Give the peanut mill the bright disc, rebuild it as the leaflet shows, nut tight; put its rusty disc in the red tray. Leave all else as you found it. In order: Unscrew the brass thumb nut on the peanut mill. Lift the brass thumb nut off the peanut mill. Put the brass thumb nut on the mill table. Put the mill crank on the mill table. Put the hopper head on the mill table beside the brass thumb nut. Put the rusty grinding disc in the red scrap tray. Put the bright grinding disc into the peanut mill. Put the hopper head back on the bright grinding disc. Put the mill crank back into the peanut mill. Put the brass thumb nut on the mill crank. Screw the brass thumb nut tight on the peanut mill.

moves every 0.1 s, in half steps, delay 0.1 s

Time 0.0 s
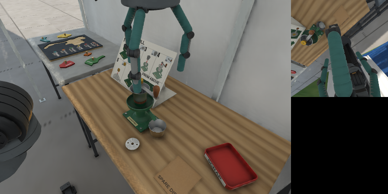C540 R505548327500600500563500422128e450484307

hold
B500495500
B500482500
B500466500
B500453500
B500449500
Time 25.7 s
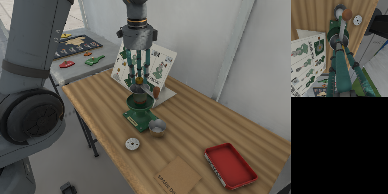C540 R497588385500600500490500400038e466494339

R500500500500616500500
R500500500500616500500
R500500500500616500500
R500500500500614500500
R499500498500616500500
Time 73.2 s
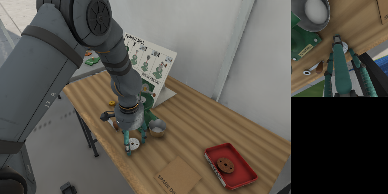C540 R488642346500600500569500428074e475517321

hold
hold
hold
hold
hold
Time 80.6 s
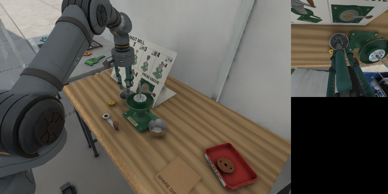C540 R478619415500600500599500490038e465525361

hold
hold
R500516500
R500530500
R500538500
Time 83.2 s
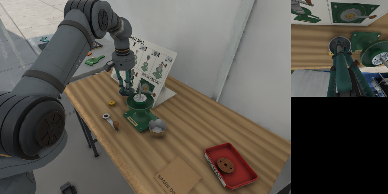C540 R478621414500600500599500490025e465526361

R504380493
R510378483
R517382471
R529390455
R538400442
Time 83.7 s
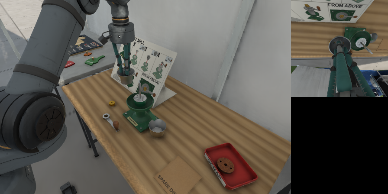C540 R480590411500600500600500490025e464510355

R548412429
R551424420e522466436
R552444422
R544466432
R531498453498502501500
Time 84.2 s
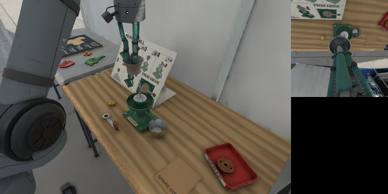C540 R492569393500600501600500490025e468499339

R518524473
R507536488
R503532495
R499526498
R498516499
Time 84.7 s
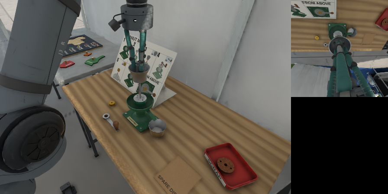C540 R497574386500600500599500489025e470498333

R499508498
hold
hold
hold
hold
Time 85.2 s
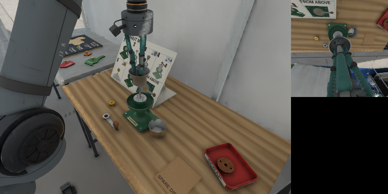C540 R497577385499600500599500489025e471499333

R498498501500498500500
R498498499
R498502499502498499500
R499506498
R499508498
R500508500
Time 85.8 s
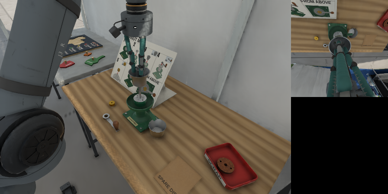C540 R496578385500600500600500491025e471498333

R500504500
hold
hold
R500514500
R500534500
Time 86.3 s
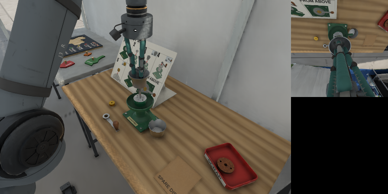C540 R496580385500600500600500491025e471499333

R500552500
R500558500
R500550500
R500538500
R500524500
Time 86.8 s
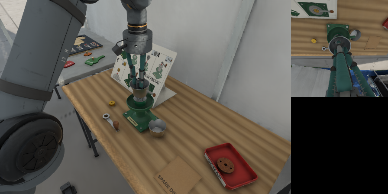C540 R496593385500600500600500491025e472503334

R500516500
R500506500
R500502500
hold
hold
R500502500500500500511
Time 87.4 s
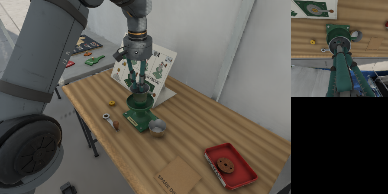C540 R496597385500600501600500491025e473504335

R500500500
hold
R500496500
R499480498500496500500
R498460499500492500500
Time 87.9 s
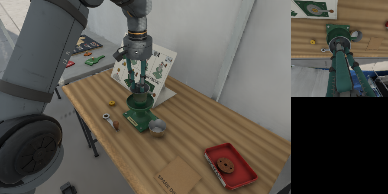C540 R496597385500600500600500491036e473504335

R494438500499482498500
R488430501498472499518
R469446502498462501500
R449472501498456501500
R423504500500452500500
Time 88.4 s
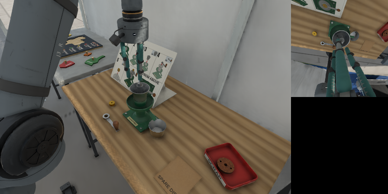C540 R492582386500600500599500516045e469498333

R405528500500450500500
R396546499498448501500
R399558500498446501500e460510504
R407572502500446500500
R421582500501448502500
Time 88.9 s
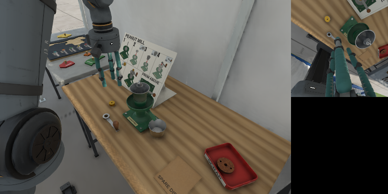C540 R466593386501600500580499560054e458497332

R440594499501452502500
R459606501501454502500
R477606500501458502500
R492596500501464502500
R500574500502474501500
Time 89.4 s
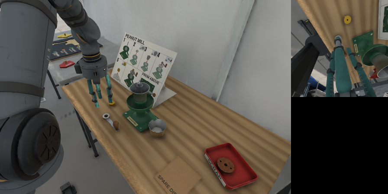C540 R454619386500600499547501588054e452506341

R502548501502484501500
R502522499502492499500
hold
R500500500500500500500
hold
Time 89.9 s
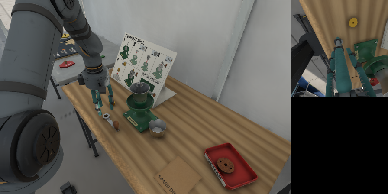C540 R454628386500600500537500593054e452512345

hold
R501520502
R501540502
R499552502
R498554501
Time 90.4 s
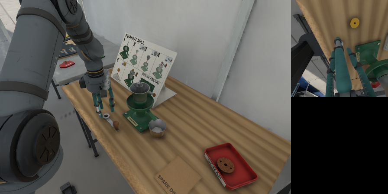C540 R454634386500600500538500593054e452515347

R500544500e502534508
R500528500
hold
R500504500
hold
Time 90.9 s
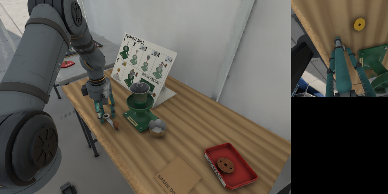C540 R454642386500600500538500593054e452522350

R500502500500500500464
hold
hold
hold
hold
hold
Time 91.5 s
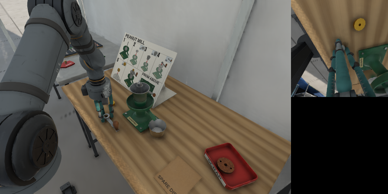C540 R454642386500600500537500593035e452522350

hold
hold
hold
hold
R500480500
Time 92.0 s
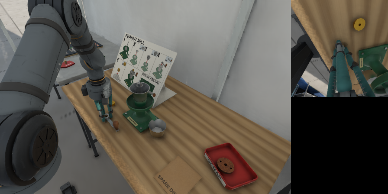C540 R454642386500600500538500593029e452522350

R502456501
R510426499
R518404499
R529392501
R539388500
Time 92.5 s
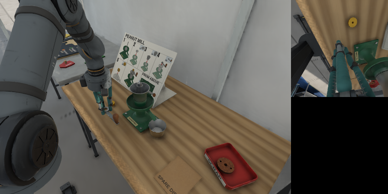C540 R456628386500600501538499593029e454512344

R548390500
R554392500
R562396498
R568400499
R572402499e524484481
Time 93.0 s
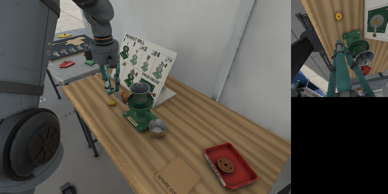C540 R469599386500600501537500593029e459498334

R577410500499502498500e526494489
R582426499
R582450499
R568486500
R552520501
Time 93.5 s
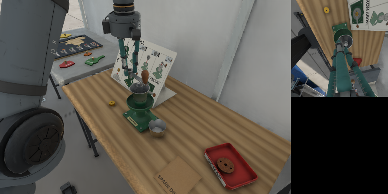C540 R489577385500600501538499592029e467496331

R529544501
R515552500499502498500
R504544501
R502530499
R499514498
